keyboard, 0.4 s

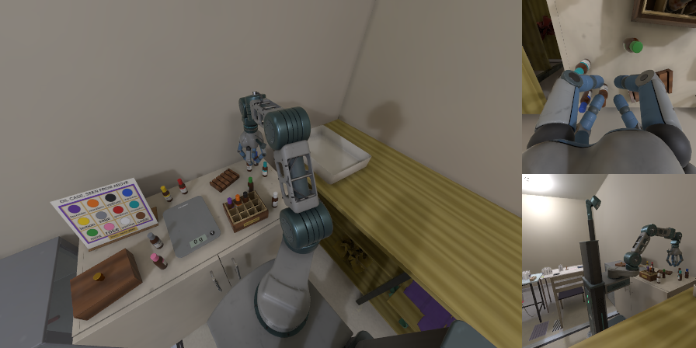R -43 573 670, 0 100 -1, -98 0 22, 32, tips 0 -25 158, 25 0 157, 0 25 157, -25 0 157. Base. Camera 710, 0 71 70, 100 0 0

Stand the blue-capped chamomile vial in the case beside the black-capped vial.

> d12 f6 w84 q2
